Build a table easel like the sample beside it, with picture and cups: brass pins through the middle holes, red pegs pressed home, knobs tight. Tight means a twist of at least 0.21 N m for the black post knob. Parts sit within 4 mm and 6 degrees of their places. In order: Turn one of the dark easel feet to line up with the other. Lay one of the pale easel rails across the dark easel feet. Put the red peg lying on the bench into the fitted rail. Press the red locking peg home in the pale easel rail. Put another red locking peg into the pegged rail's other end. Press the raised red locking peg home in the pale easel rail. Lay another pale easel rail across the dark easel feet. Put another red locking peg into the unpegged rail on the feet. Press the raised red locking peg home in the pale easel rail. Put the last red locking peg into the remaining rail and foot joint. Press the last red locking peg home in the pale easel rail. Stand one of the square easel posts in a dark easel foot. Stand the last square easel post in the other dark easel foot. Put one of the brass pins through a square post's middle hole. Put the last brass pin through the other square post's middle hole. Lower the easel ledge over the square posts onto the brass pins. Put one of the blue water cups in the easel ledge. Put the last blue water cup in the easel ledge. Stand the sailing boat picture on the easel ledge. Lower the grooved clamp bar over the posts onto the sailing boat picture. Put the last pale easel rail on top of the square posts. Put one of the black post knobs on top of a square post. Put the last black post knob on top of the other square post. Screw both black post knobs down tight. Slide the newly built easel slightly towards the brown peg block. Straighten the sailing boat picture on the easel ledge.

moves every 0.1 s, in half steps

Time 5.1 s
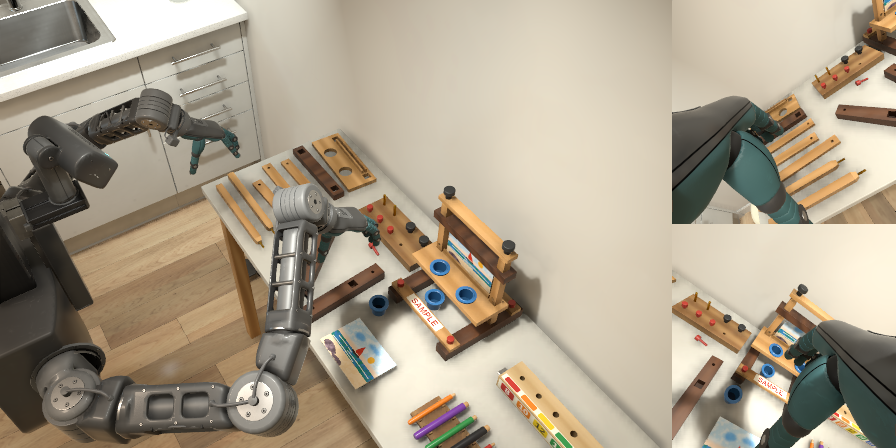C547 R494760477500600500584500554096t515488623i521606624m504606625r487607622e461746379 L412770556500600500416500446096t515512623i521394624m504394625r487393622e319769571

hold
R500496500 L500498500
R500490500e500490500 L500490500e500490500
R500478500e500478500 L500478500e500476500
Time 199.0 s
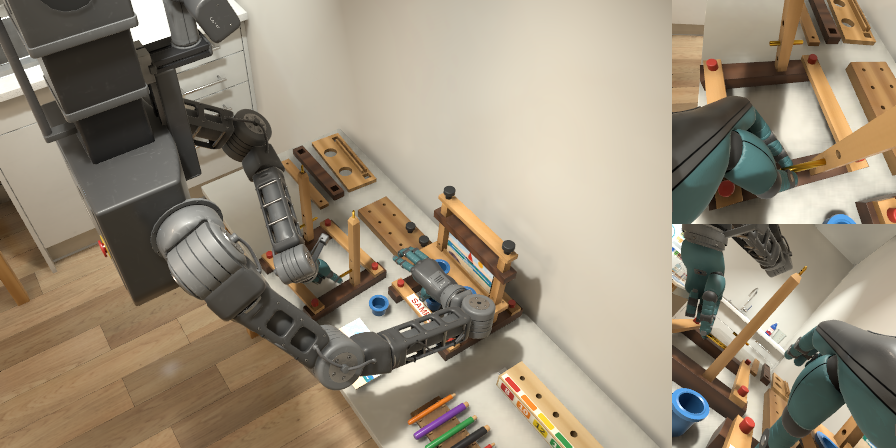C547 R533812496469574560450434555096t515488623i521606624m504606625r487607622e487771416 L486821503567574508554459427000t515463624i516445626m507455564r490458557e435750555

hold
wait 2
L497500498
L496500495
hold
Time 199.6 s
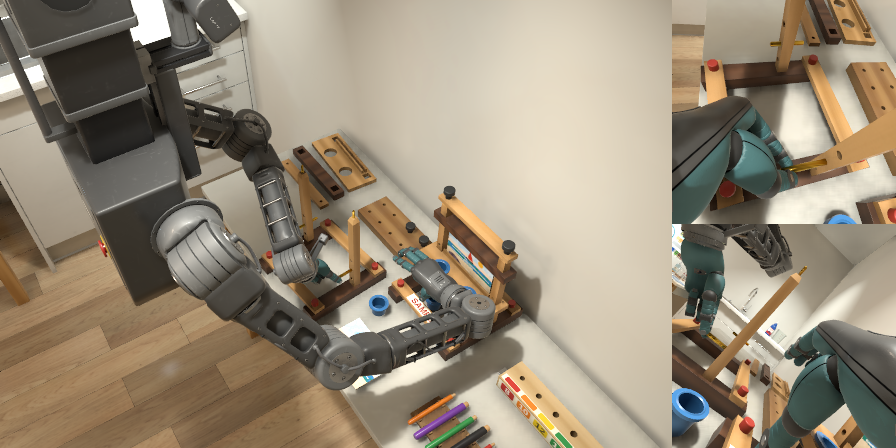C547 R533812496469574560450434555096t515488623i521606624m504606625r487607622e487771416 L486821503567574508554459426000t515463624i516445626m507455564r490458557e435750555

L500500500
L504500505
L508500507
L510498506
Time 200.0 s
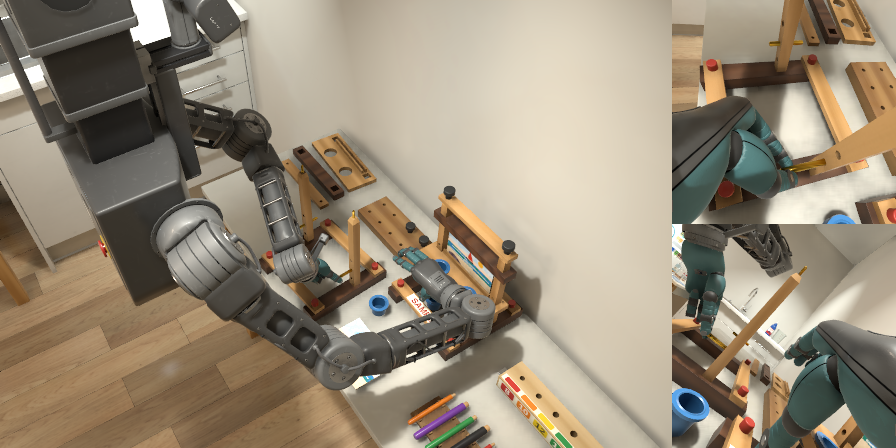C547 R533812496469574560450434555096t515488623i521606624m504606625r487607622e487771416 L486821503567574508554459426000t515463624i516445626m507455564r490458557e435750556

L510498506
L509500508
L509500508
L509500508
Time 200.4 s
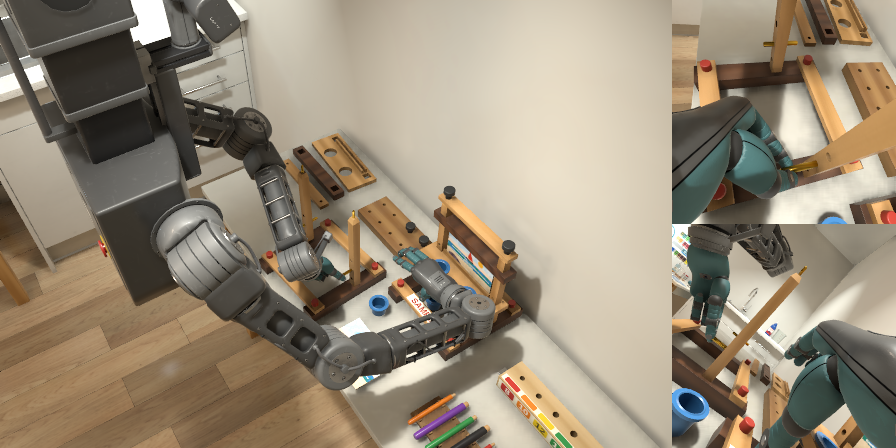C547 R533812496469574560450434555096t515488623i521606624m504606625r487607622e487771416 L488821505567574508554459426000t515463624i516445626m507455564r490458557e435749556

L509500508
L508500507
L508500507
L509500505
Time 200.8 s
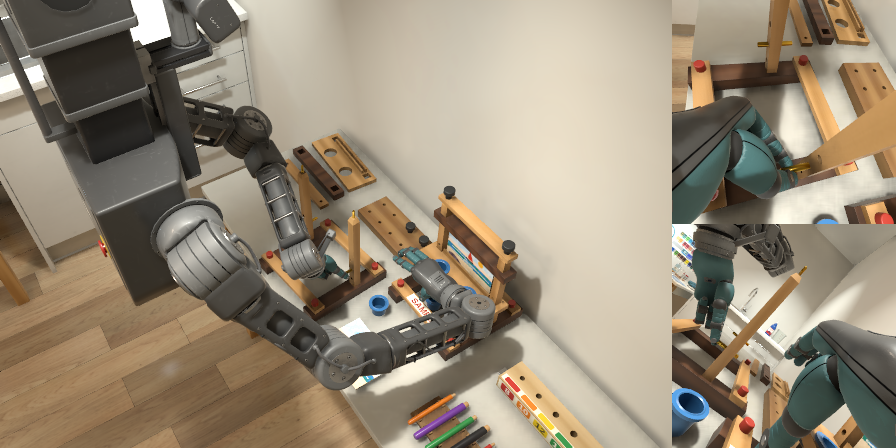C547 R533812496469574560450434555096t515488623i521606624m504606625r487607622e487771416 L490821506567574508554459426000t515463624i516445626m507455564r490458557e435749557

L510500506
L509500508
L509500508
L508500507
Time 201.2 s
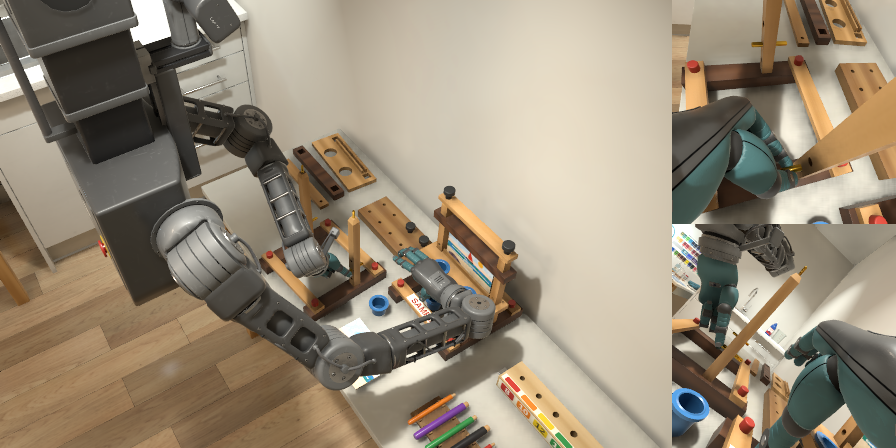C547 R533812496469574560450434555096t515488623i521606624m504606625r487607622e487771416 L492821508567574508554459427000t515463624i516445626m507455564r490458557e435748557

L507500504
hold
hold
hold
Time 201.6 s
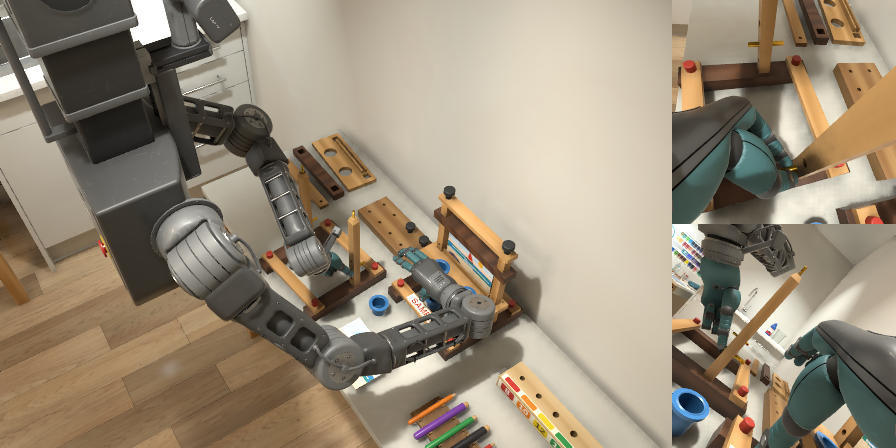C547 R533812496469574560450434555096t515488623i521606624m504606625r487607622e487771416 L493821508567574508554459427000t515463624i516445626m507455564r490458557e435748557

R482496494500500496500t500511501i500489501m500488500r500488500 Lt501495499i500504499
R460492488502500489500 Lt501500500i500501500
R429490479503500483500t500513501i500487500m500488500r500489500 Lt500502500i500498500
R407486473504500477500t500512500i500489500m500488500r500488500 Lt500504500i500496500
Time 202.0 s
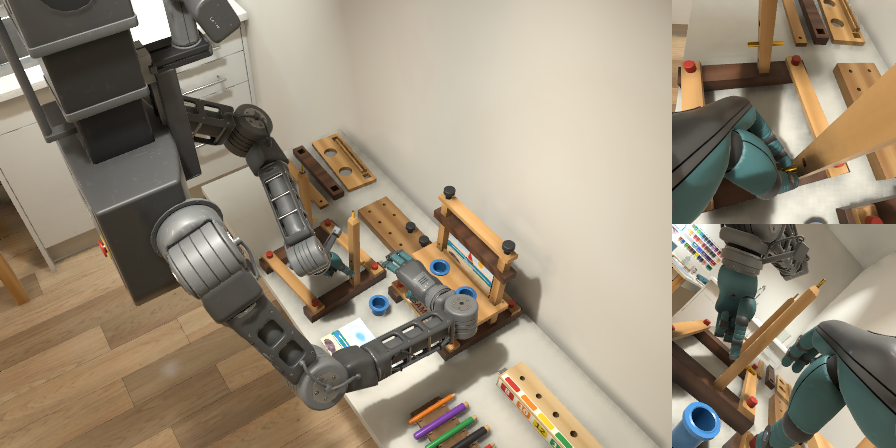C547 R523810494476575561444438554076t515501625i521591625m504593625r488593622e479775408 L493821508567574508554459426001t515465625i516444626m507455564r490458557e435748557

R391484476505498475500t500512500i500488500m500488500r500488500 L493494500t500510500i499489499m500500502r500501502
R387484483506498474500t500511500i500488500m500488500r500489500 L485484498t500508500m500502504r500501505
R386486496505498475500t500511500i500488500m500488500r500488500 L472468500t500504500m500503505r500501505
R386490505504500477500t500510500i500488500m500488500r500488500 L461454503m500501506r500501506e504474525
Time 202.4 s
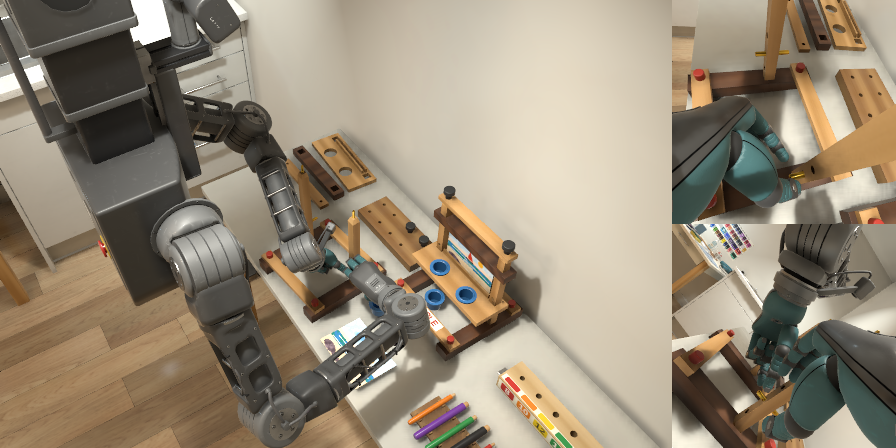C547 R499807491490577563432448552045t515516625i521575625m504576625r488577622e460778391 L489816508567574508554459427013t515473625i515433625m507457569r490459562e435747559

R387494515505498480500t500509500i500488500m500488500r500488500 L453440512m500500505e506456538
R387498522504498481500t500509500i500488500m500488500r500487500 L450428526i500501500m500499504r500501503e499450548
R390500526504498481500t500510500m500489500r500489500 L454422538i500501500r500500502e498436555
R387500527504500481500t500511500i500494500m500494500r500494500 L463422548m500500502e493434556
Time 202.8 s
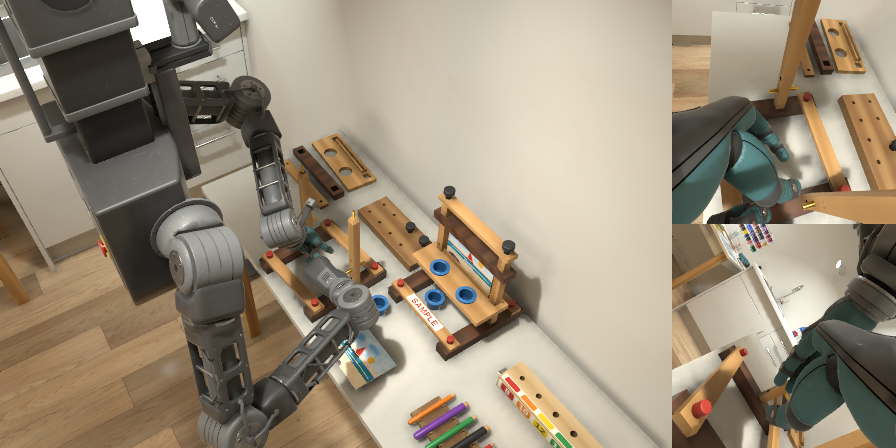C547 R476807495501576565425457551019t515527625i521562626m504562626r488562622e443778384 L479801514567574507554459426013t515473625i515433625m507457573r490460566e435736569

R390500526504500481500t500505499i500496499m500498499r500497500 L479428552e483444557
R389500528503498483500t502520493i499486495m500493497 L488440553e482444550
R390500526503498483500t500506498i500496499m500498499 L495456541e490448533
R390500526504500481500t502517494i500492497m500495498 L499474525e496460519
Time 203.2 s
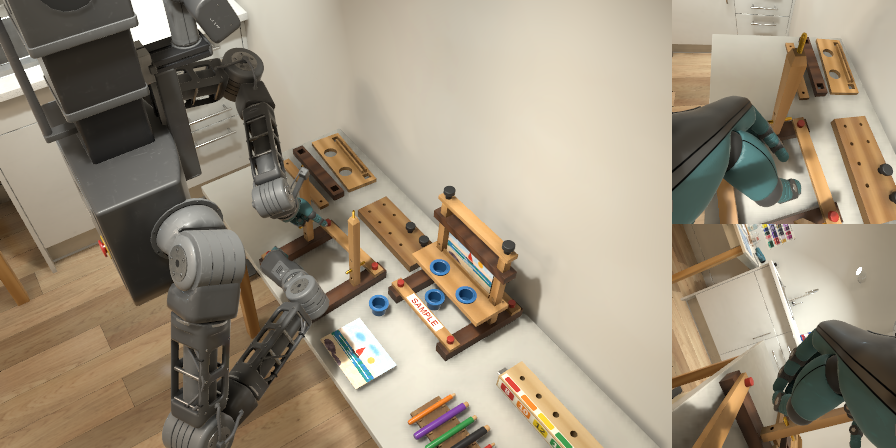C547 R453807501511573567420466550000t516541621i521554623m504557624r488560622e429775381 L477789524567574508554459427012t515473625i515433625m507457574r490460566e432724579

R388500525504500481500t502516493i500492496m500496498 L501490510e500476507
R389504528504498481500t500496502i500502501m500501501 L500496504e500490504
R396516532505498480500t499492503i500503501 L500498500
R404532537504498477500t499490504i500505502m500505503
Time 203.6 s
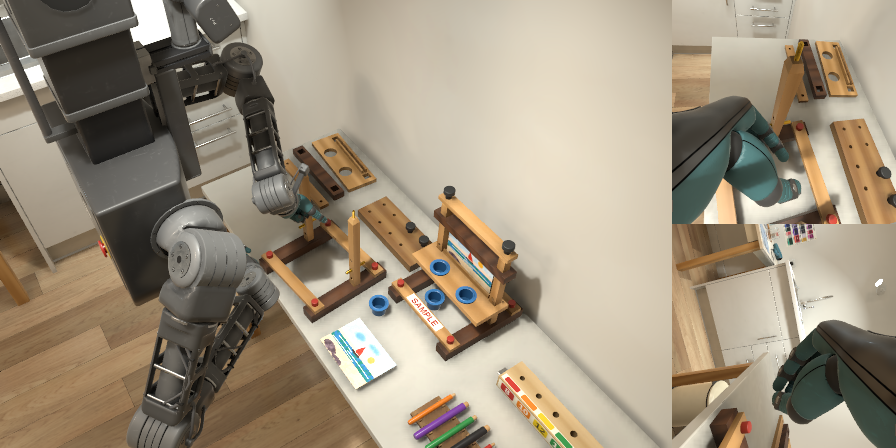C547 R431809507521569569416477549003t515539623i521556624m504557624r488560622e414771380 L476789524567574508554459427012t515473625i515433625m507457574r490460566e432721580

R429558542504498474500
R461582547505500473500e486514536
R492598546505500473500e510526543 L502500501
R510600543505498475500e528534544
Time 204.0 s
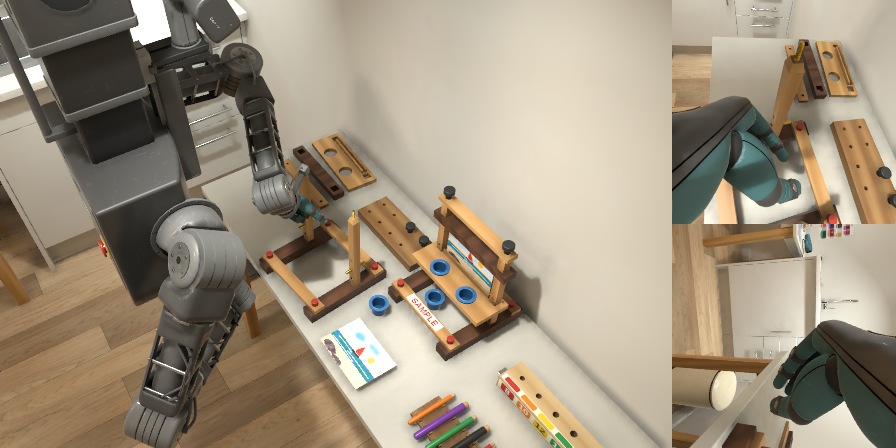C547 R424826517534561571413493548010t514534624i521559625m504559626r488560622e410774387 L476789524567574508554459427012t515473625i515433625m507457574r490460566e432721580

R524586542502498480500e546536543
R531564539502500485500e561534538
R527534530
R520514517
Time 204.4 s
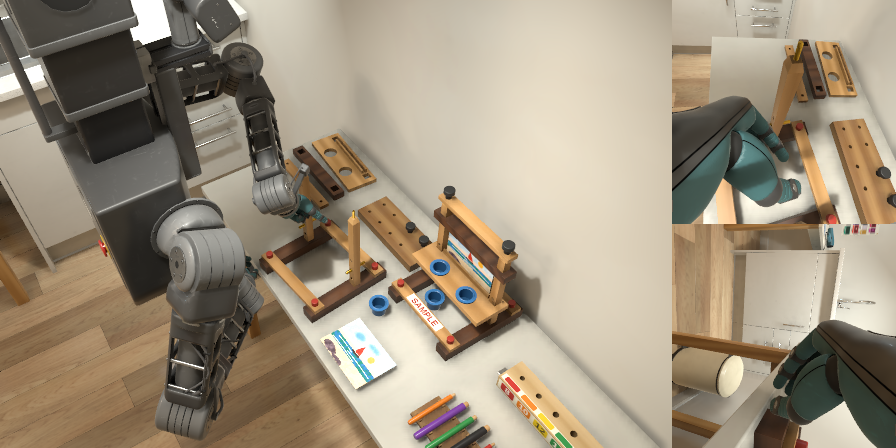C547 R430838525540557572412500548010t514534624i521559625m504559626r488560622e420780395 L477789524567574508554459427012t515473625i515433625m507457574r490460566e432721580

hold
R503500502
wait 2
R502500501
R503500502
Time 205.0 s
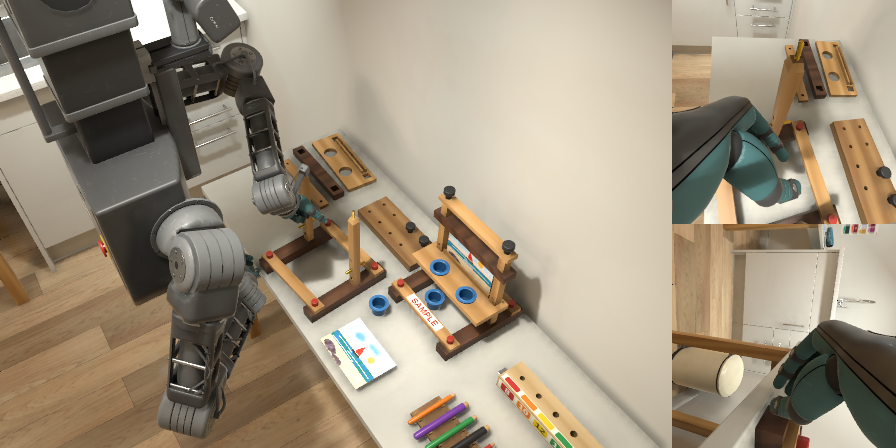C547 R431838525539557572412500548010t514534624i521559625m504559626r488560622e421781396 L476789524567574508554459427012t515473625i515433625m507457574r490460566e432721580

R507500504
R510500506
R511500509
R509500508501498498500
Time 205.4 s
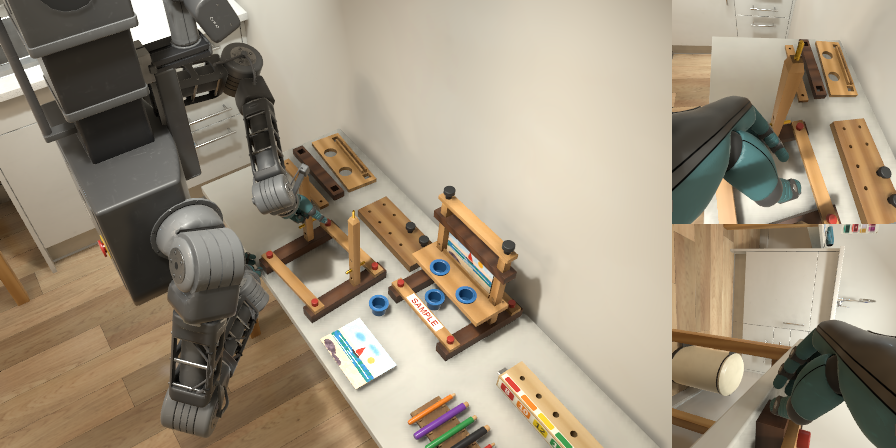C547 R433838526539557572412500548010t514534624i521559625m504559626r488560622e422781397 L476789524567574508554459427012t515473625i515433625m507457574r490460566e432721580

R506498506
R505498503500500500500
Rt500499500
R502500501
